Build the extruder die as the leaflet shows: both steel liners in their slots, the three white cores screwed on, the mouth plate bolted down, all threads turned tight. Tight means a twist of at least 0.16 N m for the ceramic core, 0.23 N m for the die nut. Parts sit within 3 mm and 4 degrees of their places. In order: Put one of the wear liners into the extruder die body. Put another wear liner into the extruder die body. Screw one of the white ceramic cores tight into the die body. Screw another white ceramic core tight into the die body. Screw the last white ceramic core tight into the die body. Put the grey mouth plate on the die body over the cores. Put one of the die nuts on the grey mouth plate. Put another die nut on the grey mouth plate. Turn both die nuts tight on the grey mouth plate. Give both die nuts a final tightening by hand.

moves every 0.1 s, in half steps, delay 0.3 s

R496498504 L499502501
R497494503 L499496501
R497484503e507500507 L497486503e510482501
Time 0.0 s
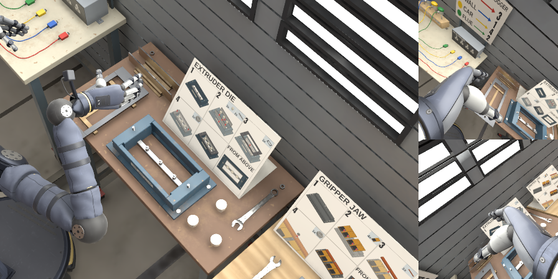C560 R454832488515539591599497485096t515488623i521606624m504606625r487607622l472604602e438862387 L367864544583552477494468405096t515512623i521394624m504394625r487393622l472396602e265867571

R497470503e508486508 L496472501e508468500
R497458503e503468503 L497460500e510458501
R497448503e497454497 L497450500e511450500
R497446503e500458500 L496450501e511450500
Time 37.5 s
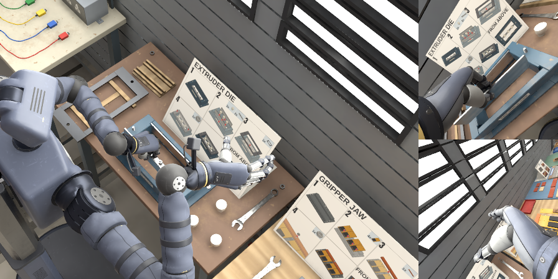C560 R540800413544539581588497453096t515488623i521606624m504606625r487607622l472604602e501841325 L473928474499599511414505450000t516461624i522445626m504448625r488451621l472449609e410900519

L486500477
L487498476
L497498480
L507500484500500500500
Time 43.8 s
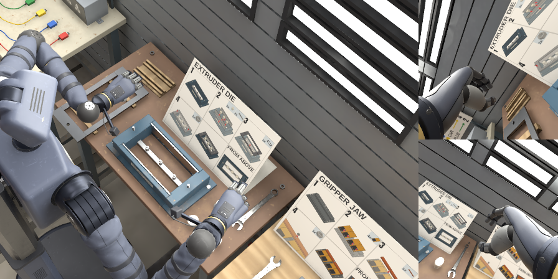C560 R536870411522584549550447568052t515514624i524580625m506580626r490540566l478539560e479910348 L457910535525567570427560469020t515471624i521436625m504436625r488435621l472434609e375877547

R501604496473444496500
R500602497473444496500 L503502497
R499602499473442493500e528482497
R497600500473442493500
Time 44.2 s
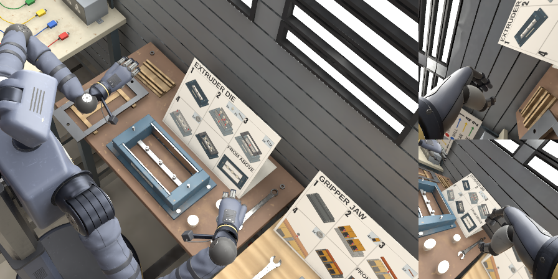C560 R534892411509592537512462592052t515514624i524580625m506581626r490540566l478539560e476909344 L455907546528557577430567475020t515471624i521436625m504436625r488435621l472434609e365872549

R497600500473444496500
R499602499473444496500
R497600500475446494500e541474507
R497586500479452496500e538474507
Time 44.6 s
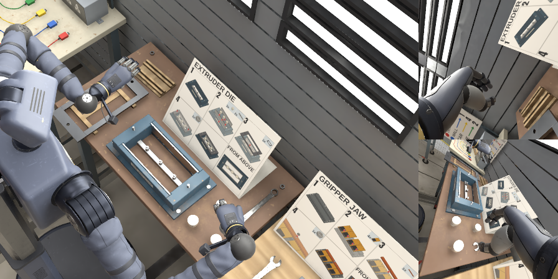C560 R533914410500598520470481594052t515514624i524580625m506581626r490540566l478539560e482904342 L455907546528558577430567475020t515471624i521436625m504436625r488435621l472434609e365872549

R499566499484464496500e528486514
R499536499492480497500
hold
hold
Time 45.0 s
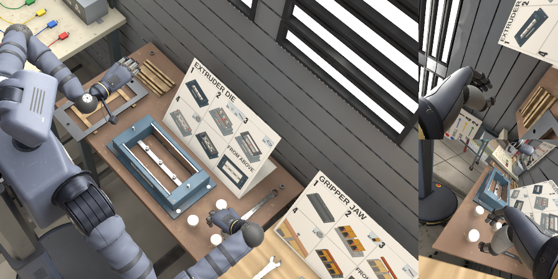C560 R532934410499600502437498577052t515514624i524580625m506581626r490540566l478539560e491898343 L455907546527558577430567475020t515471624i521436625m504436625r488435621l472434609e366872549

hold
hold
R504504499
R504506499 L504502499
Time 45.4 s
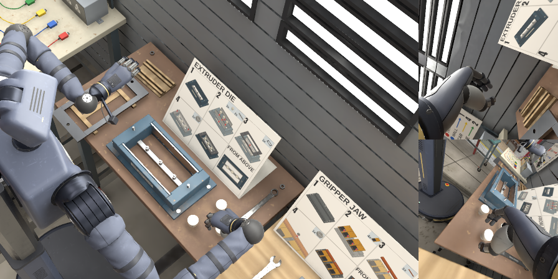C560 R532936410500600499432501574052t515514624i524580625m506581626r490540566l478539560e492898345 L455907546527558577430567475020t515471624i521436625m504436625r488435621l472434609e366872549

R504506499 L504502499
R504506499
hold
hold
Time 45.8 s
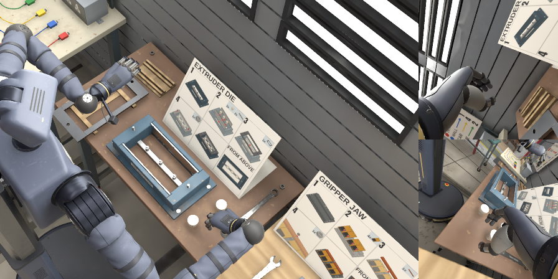C560 R532937410500600499433500574052t515514624i524580625m506581626r490540566l478539560e492898345 L455907546527558577430567475020t515471624i521436625m504436625r488435621l472434609e366872549

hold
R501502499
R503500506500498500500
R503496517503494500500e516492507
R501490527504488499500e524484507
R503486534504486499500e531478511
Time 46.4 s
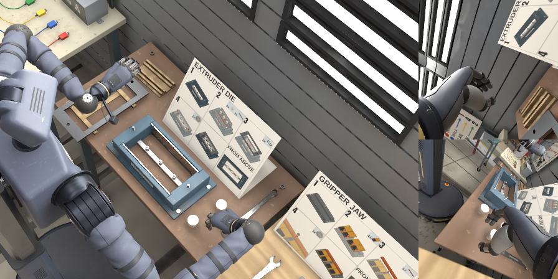C560 R532937410500600499433500574052t515514624i524580625m506581626r490540566l478539560e492898345 L455907546527558577430567475020t515471624i521436625m504436625r488435621l472434609e366872549

R501482538504484499500e537472514
R503480537504482499500e541466516
R501480533501482499500e542460514
R501480527501484499500e541454513
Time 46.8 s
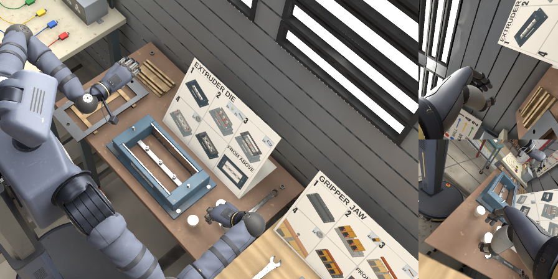C560 R532934416501600502427499569052t515514624i524580625m506581626r490540566l478539560e497895346 L455907546527558577430567475020t515471624i521436625m504436625r488435621l472434609e366872549

R503482520500486500500e538450510
R503484511500490500500e534450509
R506486503499494501500e528452503
R507490496499496501500e524454501
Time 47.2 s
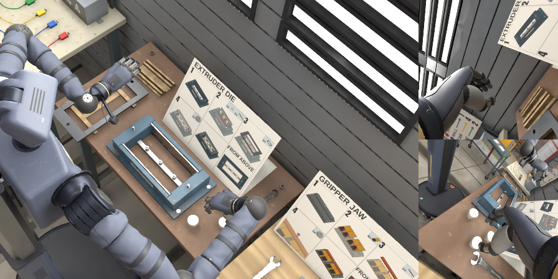C560 R532929423502600503419500558052t515514624i524580625m506581626r490540566l478539560e506886348 L455907546527558577430567475020t515471624i521436625m504436625r488435621l472434609e366872549

R510492490499498501500e518456499
R508494489499500501500e514462500
R507496487497502503500e510470499
R506498489e508482503
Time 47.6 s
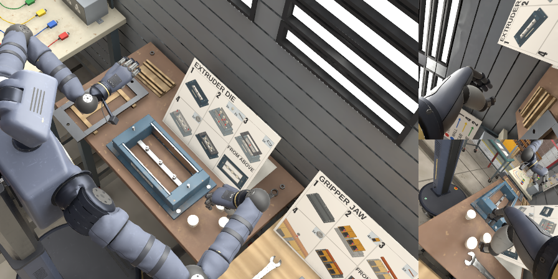C560 R533926425501600501415500553052t515514624i524580625m506581626r490540566l478539560e512875348 L455907546527558577430567475020t515471624i521436625m504436625r488435621l472434609e366873549

R506500492e504490501
Re503494503
hold
hold
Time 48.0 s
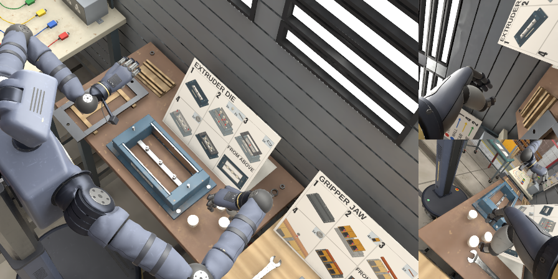C560 R534924423500600500416500554052t515514624i524580625m506581626r490540566l478539560e514868347 L455907546527558577430567475020t515471624i521436625m504436625r488435621l472434609e366872549

R507516501
R511532506
R514546511
R517554514
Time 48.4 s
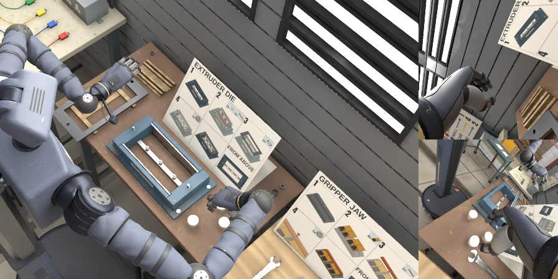C560 R534924422500600500416500554052t515514624i524580625m506581626r490540566l478539560e514867347 L455907546527558577430567475020t515471624i521436625m504436625r488435621l472434609e366872549

R517548511
R514534508
R508518503
R503508500
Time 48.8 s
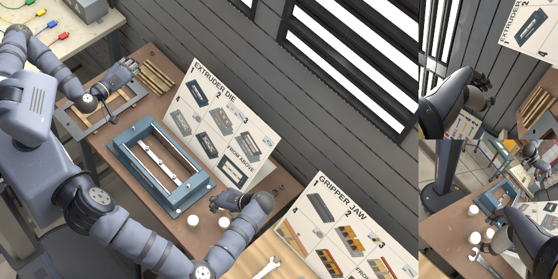C560 R537932425500600500416500554052t515514624i524580625m506581626r490540566l478539560e515871351 L455907546527558577430567475020t515471624i521436625m504436625r488435621l472434609e366872549

hold
hold
hold
hold
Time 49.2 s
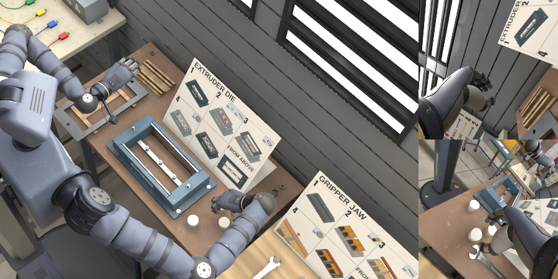C560 R538937426500600500416500554052t515514624i524580625m506581626r490540566l478539560e515874354 L455907546527558577430567475020t515471624i521436625m504436625r488435621l472434609e366872549

R500518494
R497534489
R497544489
R499546493
R500542497
R501536499
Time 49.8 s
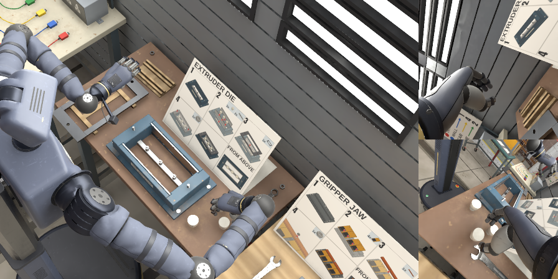C560 R537940425500600500416500554052t515514624i524580625m506581626r490540566l478539560e514875354 L455907546527558577430567475020t515471624i521436625m504436625r488435621l472434609e366872549

R501522499
hold
hold
Rt500504500i500496500m500495499
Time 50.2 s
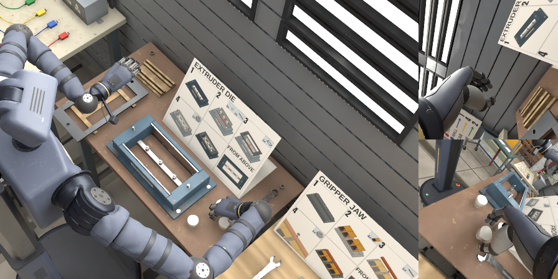C560 R537948424500600500416500554052t515514624i524580625m506581626r490540566l478539560e514878355 L455907546527558577430567475020t515471624i521436625m504436625r488435621l472434609e366872549

Rt500505500i500495500
Rm500495500
Rt500504500i500496500m500496500
Rt500504500i500496500m500496500
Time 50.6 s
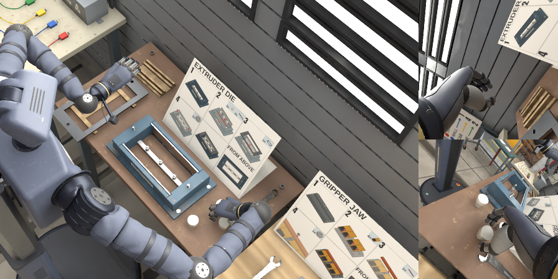C560 R537949424500600500416500554048t515515624i524578625m506578625r490540566l478539560e513879355 L455907546527558577430567475020t515471624i521436625m504436625r488435621l472434609e366872549

Ri500496500m500495500
Rt500499500i500496500m500496500
Ri500496500m500496500
Ri500496500m500496500
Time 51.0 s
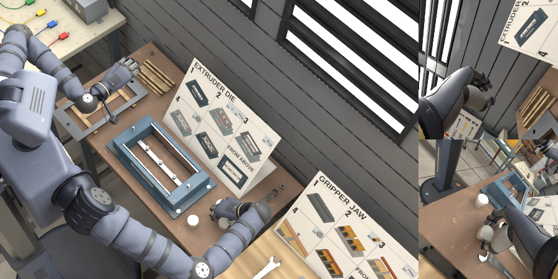C560 R537949424500600500416500554039t515519624i524573625m506573625r490540566l478539560e513878355 L455907546527558577430567475020t515471624i521436625m504436625r488435621l472434609e366872549

Ri500496500m500496500
Ri500496500m500496500
Ri500496500m500501500
Rt501505500i500499500m500499500r500500499l501500499
Rt501511498i499498499m500497498r500500497l501500498
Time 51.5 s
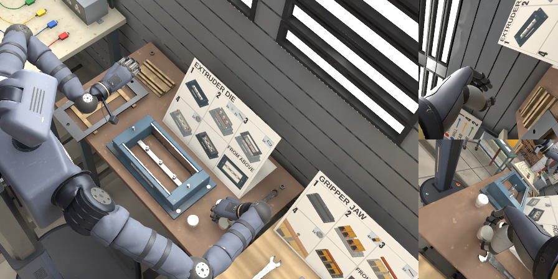C560 R537949424500600500416500554035t515518624i524568625m506568625r490540566l478539560e513878355 L455907546527558577430567475020t515471624i521436625m504436625r488435621l472434609e366872549

Rt501515498i499496499m500494498l501500497
Rt501513498r500500497
Rt500510499i499494499r500500497l501500497
Rr500500497
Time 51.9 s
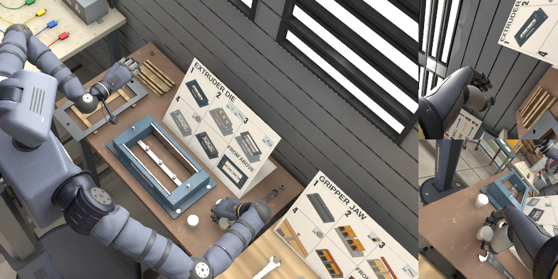C560 R537949424500600500416500554033t515519624i524567625m506567625r490540565l479539559e513878355 L455907546527558577430567475020t515471624i521436625m504436625r488435621l472434609e366872549

Rr500500497l501500498
Rm500495499r500500497l500500498
hold
Ri500495499r500501497l500500498
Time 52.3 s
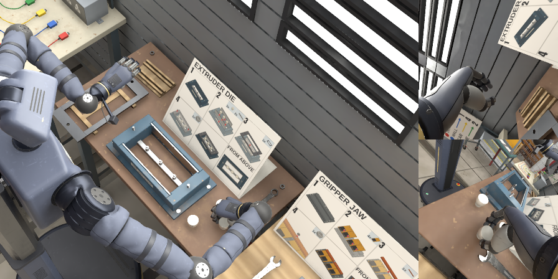C560 R537949424500600500416500554031t515520624i523566625m506566625r490540562l479539556e513878355 L455907546527558577430567475020t515471624i521436625m504436625r488435621l472434609e366872549

hold
hold
Rr500501499l500501499
hold
hold
Rr499501499l500501499
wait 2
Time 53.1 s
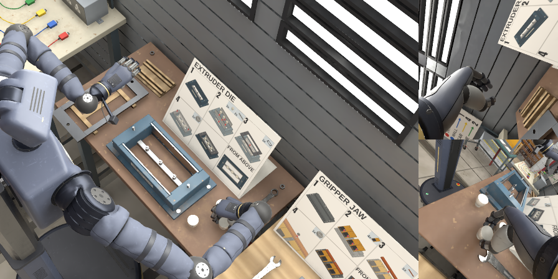C560 R537949424500600500416500554031t515520625i524566625m506566625r490542556l478541551e513878355 L455907546527558577430567475020t515471624i521436625m504436625r488435621l472434609e366872549

R504478499
R504452499
R503432500t501511498r500501499l500501500
R499424501e508464486
R489424508t501513497i499494498m500494498e510466490
R476432521501494501500t501514497i499493498
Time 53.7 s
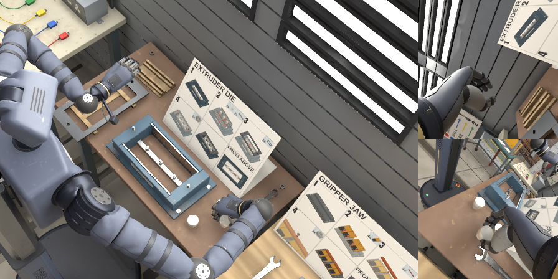C560 R537942424500600500416500554031t515520625i524566626m506566625r490542556l478541551e514876354 L455907546527558577430567475020t515471624i521436625m504436625r488435621l472434609e366872549

R455450545501476501500t501515497m500493497
R435470565500458500500
R422488578499452501500
R419498581499454501500
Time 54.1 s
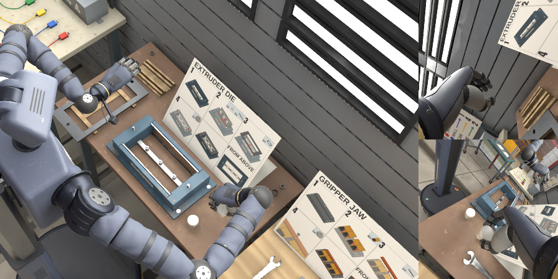C560 R533925428500600501414500551031t515520624i524566625m506566625r490543556l478542551e515870351 L455907546527558577430567475020t515471624i521436625m504436625r488435621l472434609e366873549

R418502579500456500500e515526603
R417502578501456501500e511522610
R419504575501454501500e504522620
R425510572500456500500e496522620
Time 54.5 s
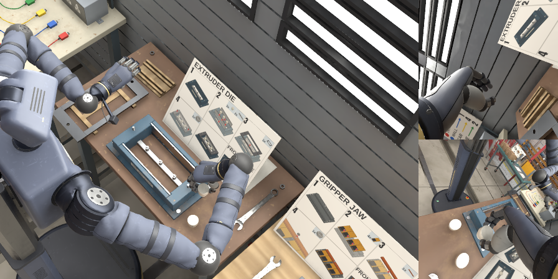C560 R516923445500600500402500518031t515520624i524566625m506566625r490543556l478542551e519875365 L455907547527558577430567475020t515471624i521436625m504436625r488435621l472434609e366872549

R442518558500468500500e489520602
R459528538500480500500e486518576
R479540518501490501500e486516548
R492548506
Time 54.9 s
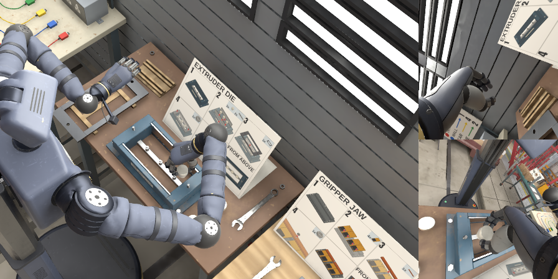C560 R498924461500600500401500485031t515520624i524566625m506566625r490543556l478542551e520879386 L455907546527558577430567475020t515471624i521436625m504436625r488435621l472434609e366873549

R497550500
R499546499
R501526499
R501508499
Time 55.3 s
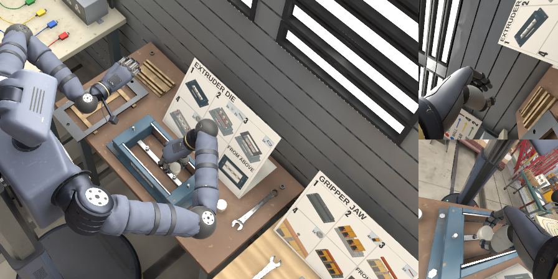C560 R494933465500600500402500479031t515520624i524566625m506566625r490543556l478542551e517883394 L455907546527558577430567475020t515471624i521436625m504436625r488435621l472434609e366872549

hold
hold
hold
hold
R500500497
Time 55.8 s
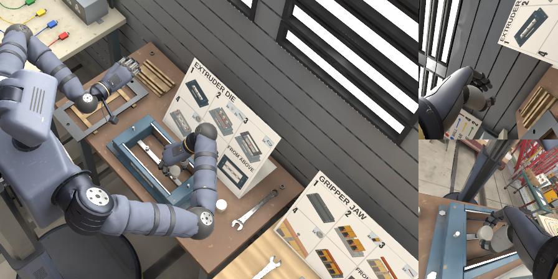C560 R494937465500600500402500479031t515520624i524566625m506566625r490543556l478542551e516885394 L455907546527558577430567475020t515471624i521436625m504436625r488435621l472434609e366872549

hold
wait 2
R500506500499500499500
R499510501
R499512501
